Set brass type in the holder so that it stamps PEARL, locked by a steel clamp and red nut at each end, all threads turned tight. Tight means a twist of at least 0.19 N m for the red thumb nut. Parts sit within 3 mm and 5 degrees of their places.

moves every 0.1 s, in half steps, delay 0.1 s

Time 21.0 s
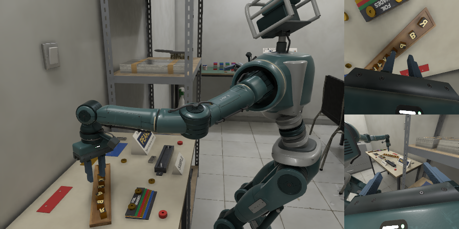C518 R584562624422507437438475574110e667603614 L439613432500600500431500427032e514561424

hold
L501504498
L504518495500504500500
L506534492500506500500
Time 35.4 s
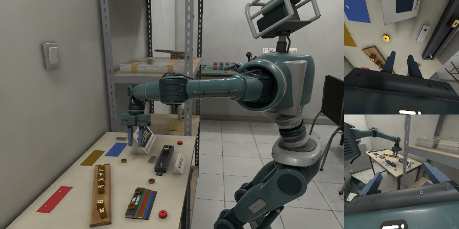C518 R584562624422507437438475574110e667603614 L458614492496596474596496471032e500545444

L409504457529510495500
L411508455524510496500
L420514462518510499500
L441524471510506500500
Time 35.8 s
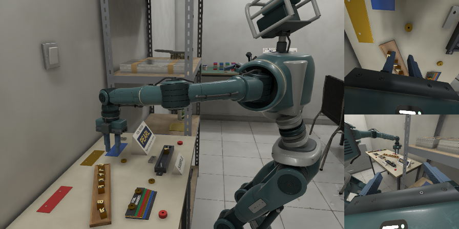C518 R584562624422507437438475574110e667603614 L438616482500600495593498464032e500548443

L465524483503504500500
L485512493
L497502500
hold
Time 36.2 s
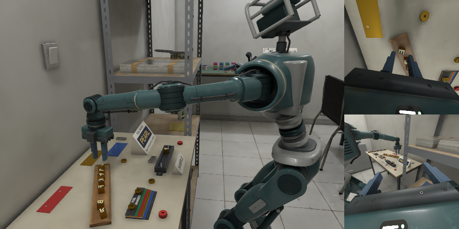C518 R584562624422507437438475574110e667603614 L429620477500600500592500461032e498551449

L502500501500500500500
L500510500
L498526499
L498536499
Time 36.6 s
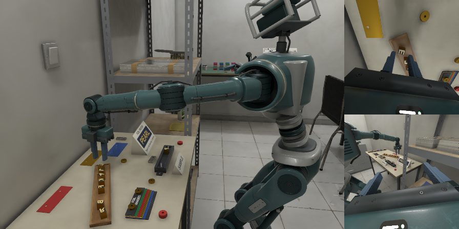C518 R584562624422507437438475574110e667603614 L429620477500600500592500461032e498551449

L498536499
L501528498
L500520500
L500510500
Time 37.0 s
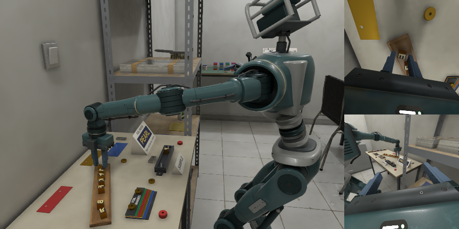C518 R584562624422507437438475574110e667603614 L429628477500600500592500460032e498554451

hold
L500500500
hold
L500500500500500500478
hold
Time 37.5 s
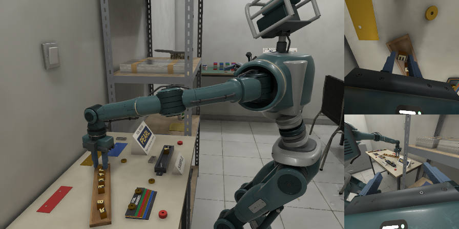C518 R584562624422507437438475574110e667603614 L429629477500600500592500460032e497555451

hold
hold
hold
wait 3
L500476500
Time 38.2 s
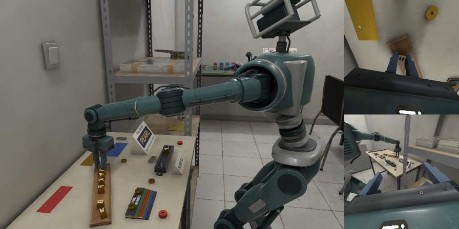C518 R584562624422507437438475574110e667603614 L429629477500600500592500460020e497555451

L504450501
L525436510500496500500
L549436518500494500500
L572460529500492500500
